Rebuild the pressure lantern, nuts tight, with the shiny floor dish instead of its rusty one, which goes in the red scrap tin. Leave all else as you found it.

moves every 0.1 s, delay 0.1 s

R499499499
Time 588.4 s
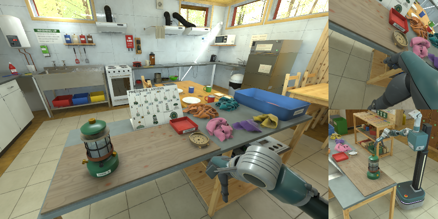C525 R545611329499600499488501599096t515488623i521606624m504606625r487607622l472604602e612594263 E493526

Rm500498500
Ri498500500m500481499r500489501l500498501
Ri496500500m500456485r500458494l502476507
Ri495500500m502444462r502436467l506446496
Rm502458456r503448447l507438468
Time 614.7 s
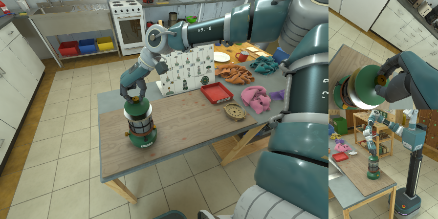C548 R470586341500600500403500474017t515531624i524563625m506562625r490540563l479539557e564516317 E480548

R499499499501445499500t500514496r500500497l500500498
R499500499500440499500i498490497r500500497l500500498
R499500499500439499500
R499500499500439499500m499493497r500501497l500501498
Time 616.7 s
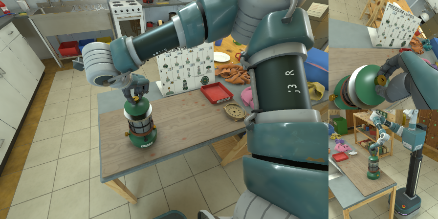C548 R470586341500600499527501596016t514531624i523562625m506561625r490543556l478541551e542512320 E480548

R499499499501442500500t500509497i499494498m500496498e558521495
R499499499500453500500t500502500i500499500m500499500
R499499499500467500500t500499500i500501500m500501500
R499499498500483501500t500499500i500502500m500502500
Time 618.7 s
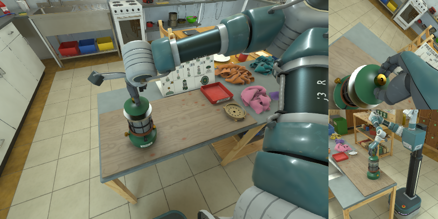C548 R470586341500600499471501596032t515523624i523570626m506570625r490541565l479539560e561518319 E480548

R498500498500561500500e440485503
R499500499500562500500
R499499499500562499500
R499500498500561499500e451501499
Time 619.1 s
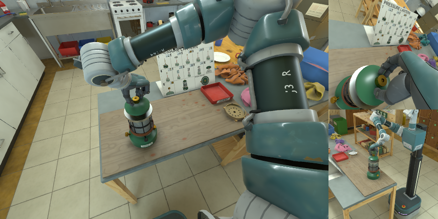C548 R470586341499600500553500585032t515523624i523570626m506570625r490540566l479539560e539512320 E480548

R499500499499561500500e456498495
R499499499500561500500
R499499499500561500500
R500500500499561500500e484517505
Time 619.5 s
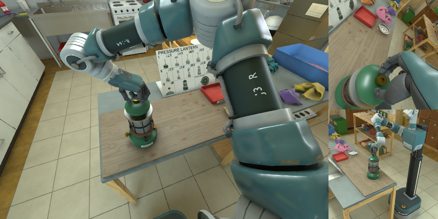C548 R470587341500600501599500514032t515523624i523570626m506570625r490540566l479539560e522512319 E480548

R500500500499561501500
R500500500500561501500
R501500499500561500500
R501500500500560500500
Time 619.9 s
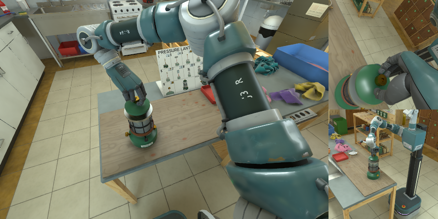C548 R470586341500600501575501433032t515523624i523570626m506570625r490540566l479539560e519518321 E480548

R501500500500560501500
R501500499500561501500
R501499499500561501500
R501499499500561501500e556502500
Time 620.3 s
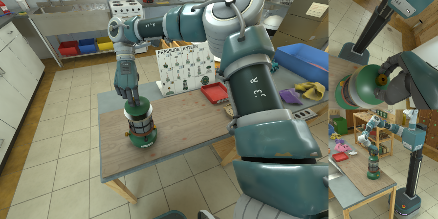C548 R470586341501600500509500400032t515523624i523570626m506570625r490540566l479539560e531520324 E480548

R501499498501561501500
R501500498501561501500e559498489
R499499497501561502500t500501500i500498500
R499499497501552502500t500507500i500493500m500494500e540491483
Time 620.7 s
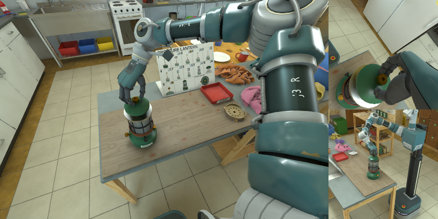C548 R471587341502600500430501429032t515523624i523570626m506570625r490540566l479539560e552519321 E480548

R499498497501540502500t500511500i500489500m500489500e529495487
R498499498501524501500t500505499i500498499m500498500
R499500499501511501500t501507498i500497499m500498499r500500498l500500498e509502497
Rt501510496i499496497m500497497r500500497
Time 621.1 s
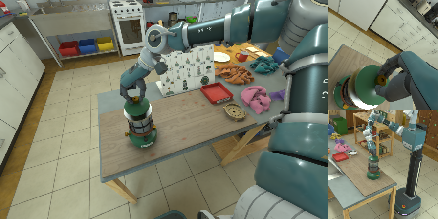C548 R470586341500600500402500480019t515530625i524564626m506564626r490540566l479539560e564515316 E480548

Rt501507498i499497499m500498499l501500497
Rt500504499i499496499r500500497
Rt500505499i499495499m500498500r500500497l501501497
R499499498500499500500t500507498i499494498m500497499
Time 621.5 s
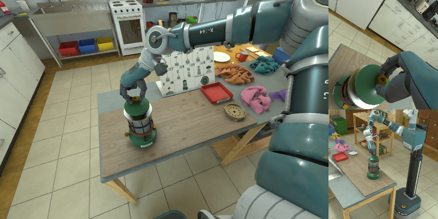C548 R470587341500600500402500483018t515532623i524565625m506564624r490540563l479539557e565516316 E480548

R499499499500491500500i499494499r500500497l500500498
R499499499500479500500t501508498m500497499l500500498
R499499499500463499500r500501497l500500498
R499500499500450499500t500509498i499493498l500501498
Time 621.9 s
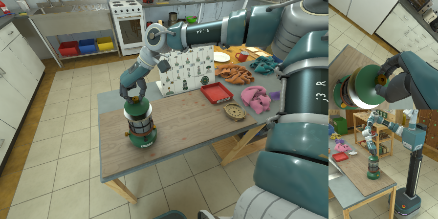C548 R470586341500600500405500469017t515532623i524564625m506563624r490540559l479540554e564519318 E480548

R499500499500442499500t500510497m500496498l500501498
R499500499500439499500t500512496i499491497m500495498r499501499e447515517
R499500499500438499500l500501499
R499499498500439499500r500501499
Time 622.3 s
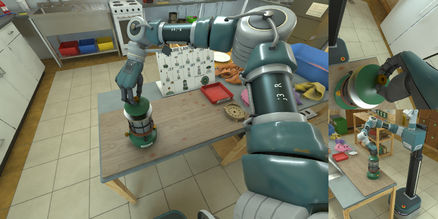C548 R470586341500600500453500412016t515533623i524564625m506563624r490541557l479541552e549528326 E480548

R499499498501439499500t501511497r500501499
R499499498501439499500e453494496
R499499498501439499500e456480489
R499499498501439498500e465477487
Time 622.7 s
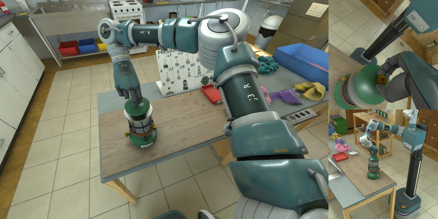C548 R470586341499600500547500412016t515532624i524564625m506563624r490542556l478542551e529529327 E480548

R499499498501439499500
R500499498501439499500
R500499498501439499500e498477489
R500499498501439499500e505473488
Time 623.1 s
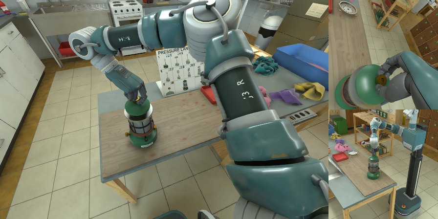C548 R470587341499600500598501479016t515532624i524563625m506563624r490542556l478542551e521522323 E480548

R500499498500439499500
R500499498500439499500
R500499499500439500500e535489497
R500499499500439500500
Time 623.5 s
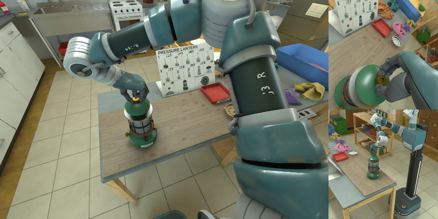C548 R470587341500600500579500561016t515532624i524563625m506563624r490542556l478542551e527513320 E480548

R501499499501439500500t501513496i499494498m500495498r500501499e552506502
R501499499501440500500
R500499499500440500500
R500499500500440499500t501511497
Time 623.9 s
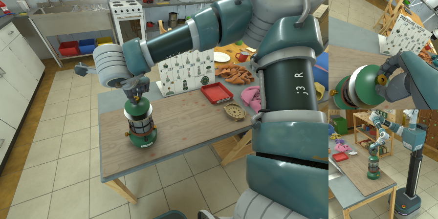C548 R470586341500600500505500600016t515532624i524563625m506563624r490543556l478542551e547514320 E480548

R500499500501448500500t500505498i499497499m500498499e550520494
R500499500501460501500t500499500i499500500m500501500
R499499500500476501500t499499500i500501500
R499499500500490500500t499498500i500501500m500502500
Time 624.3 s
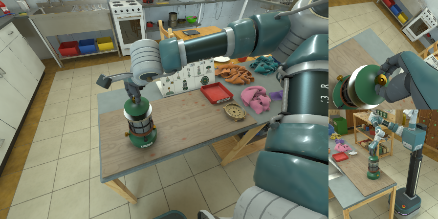C548 R470586341500600500445500584018t516531624i524564625m506563624r490543556l478542551e566521318 E480548

R499499499500498500500t499498500i500502500m500502500
Rt499497500i500504500m500504500
R500500499t499495500i500504500m500504500r500498504l500498504
R500500499500506500500i500503500m500504501l500499503
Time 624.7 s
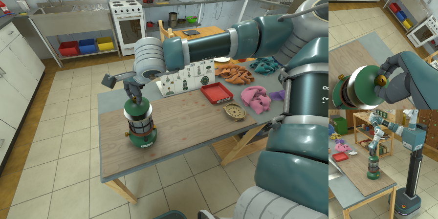C548 R470586341500600501438500578023t515528624i524567625m506566624r490543556l478542551e568522318 E480548

R499500498500517500500t500497500r500498507l501498506
R498500497499531500500i500501500
R498500497499547500500m501501500r500500504l500500503e458480505
R498500498500557500500r500500502l500500502
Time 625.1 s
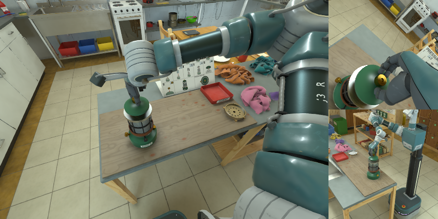C548 R470586341500600499465501594031t515524624i524570625m506570625r490540563l479539557e563520319 E480548

R498499498501561500500r500500502l500500502
R498499499500561500500r500500502e441491502
R499500499500562500500
R499500499500562499500e448495496
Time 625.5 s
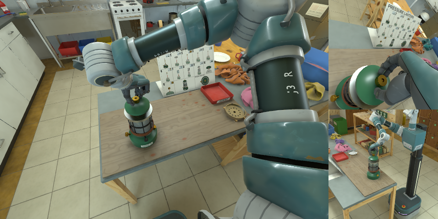C548 R470586341499600500547501588031t515524624i524570625m507570625r490540565l478539559e541513321 E480548

R499500498499561499500e454497495
R499499499499561500500
R499500499499561500500
R500500500500561500500e481516505
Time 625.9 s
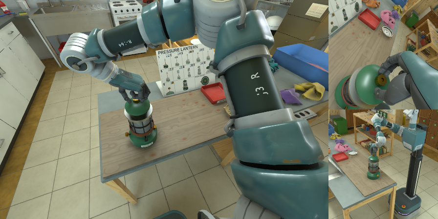C548 R470586341499600500595500531031t515524624i524570625m507570625r490541566l478539559e523513320 E480548

R500500500500561500500
R500500499500561500500
R500500499500561501500
R500500500500561501500
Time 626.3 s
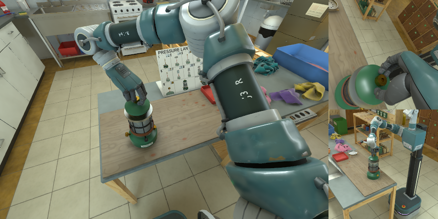C548 R470586341500600500579500438031t515524624i524570625m507570625r490541566l478539559e519519322 E480548

R501499500500561501500
R501500499500560501500
R501500499500560501500
R501500499500561501500
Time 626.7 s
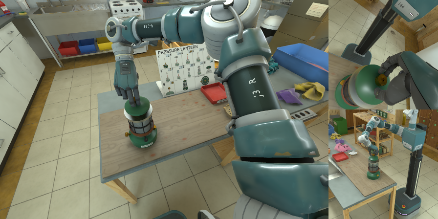C548 R470586341501600501505501400031t515524624i524570625m507570625r490541566l478539559e530521324 E480548

R501499499500561501500e557497494
R501499498501561501500
R500499497501561502500e555494485
R499499497501556502500t500504500i500496500m500496500e546493483
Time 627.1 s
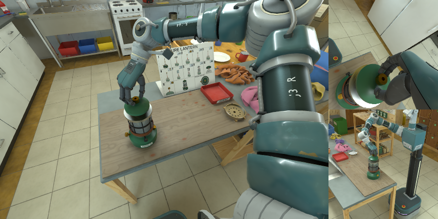C548 R471586341502600500427501432031t515524624i524570625m507570625r490541566l478539559e551519322 E480548

R499499497501544502500t500510500i500490500m500490500e534498487
R498498498501529501500t500502500i499500500m500499500e522500491
R498499498501514501500t501506499i499499499m499499499r500500499l500500499
Rt501509497i499497498m499498498r500500497l501500497
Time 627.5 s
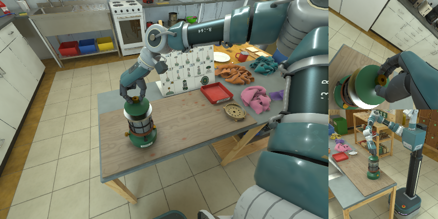C548 R470586341501600500402500478020t515530624i524565626m507565625r490541566l478539559e565517317 E480548

Rt501516496i499491499m499492498
Rt501512497i500493499m500494499r500500497
Ri499493499m500495499r500500497l501500498
Rt502512497i499493498l500500498
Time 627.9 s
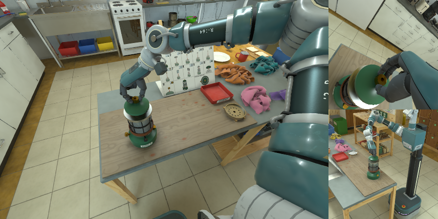C548 R470586341500600500402500482017t515532624i524564625m506563624r490540562l479539557e566516316 E480548

Rt502513496i499493498m500495498r500500497l500500498
Rt502514496r500500497l500500498
R499499498l500501498
R498499498i499492498r500501497l500501498
hold
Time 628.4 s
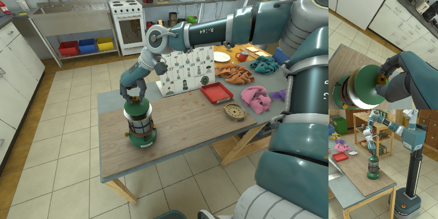C548 R470586341500600500402500482016t515532624i524564625m506562624r490540559l479540553e566516316 E480548

hold
R499499498500488500500i499493498r499501499l500501499
R499499498500474500500
R499500499500458499500
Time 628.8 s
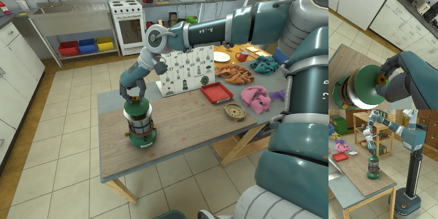C548 R470586341500600501403500477016t515532624i524564625m506562624r490541557l478541552e565518317 E480548

R499500499500447499500r500502499l500501499
R498500499500440499500
R499500498500439499500
R499500498500439499500e444509510
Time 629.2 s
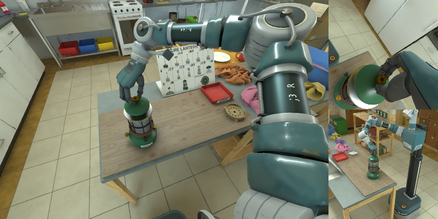C548 R470586341500600500440500420016t516532624i524564625m506562624r490543556l478542551e552527325 E480548

R499500498500439499500
R499500498501439499500
R499500498501439499500e453490494
R499499498501439499500e458477488
